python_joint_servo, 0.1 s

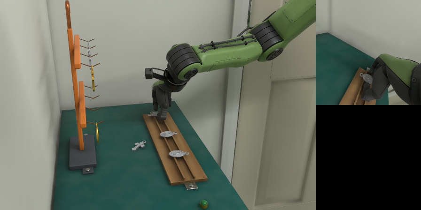R joints 10 39 80 -101 112, 405 -547 15, 10 -9 -99, -51 -86 2, 21, tips 17 21 107, 17 72 108, 7 44 74, -10 40 66. Torso joints 708. Camera 1018 112 438, -62 -67 -40, -73 68 0
arm.servo_j([0.180, 0.680, 1.393, -1.766, 1.957])
arm.gripper.move(0.021)
arm.move_thumb(0.017, 0.021, 0.107)
arm.move_index(0.017, 0.072, 0.108)
arm.move_middle(0.007, 0.044, 0.074)
arm.move_ring(-0.010, 0.040, 0.066)
torso.move(0.708)

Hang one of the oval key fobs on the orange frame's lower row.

arm.servo_j([0.176, 0.676, 1.384, -1.746, 1.955])
arm.move_thumb(0.017, 0.021, 0.106)
